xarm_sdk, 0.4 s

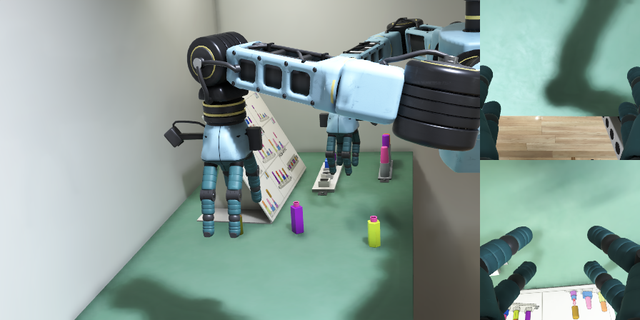R 331 -217 124, 0 -1 -100, 15 99 -1, 47, tips 19 -31 131, 19 31 131, -19 31 131, -19 -31 131. L 424 394 249, 0 0 -100, 0 -100 0, 112, tips 19 66 131, 19 -66 131, -19 -66 131, -19 66 131. Base. Camera 170 1223 582, 27 -92 -29, -96 -25 -8
right.set_servo_cartesian([331.2, -217.3, 123.5, -179.7, 0.2, 171.6])
right.set_gripper_position(354)
right.move_thumb(18.6, -31.2, 131.0)
right.move_index(18.6, 31.5, 131.3)
right.move_middle(-18.6, 31.1, 131.3)
right.move_ring(-18.6, -31.1, 131.2)
left.set_servo_cartesian([424.5, 393.9, 249.0, -180.0, 0.1, 0.0])
left.set_gripper_position(850)
left.move_thumb(18.6, 66.1, 131.1)
left.move_index(18.6, -66.1, 131.0)
left.move_middle(-18.6, -66.1, 131.0)
left.move_ring(-18.6, 66.1, 131.0)
base.move(0.0, 0.0, 0.0)

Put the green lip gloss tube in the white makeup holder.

right.set_servo_cartesian([293.5, -105.1, 125.3, -179.9, -0.1, 168.4])
right.set_gripper_position(356)
right.move_thumb(18.6, -32.0, 131.3)
right.move_index(18.6, 31.1, 131.2)
right.move_middle(-18.6, 30.5, 131.5)
right.move_ring(-18.6, -30.5, 131.5)
left.set_servo_cartesian([424.5, 394.3, 248.8, -180.1, 0.1, 0.0])
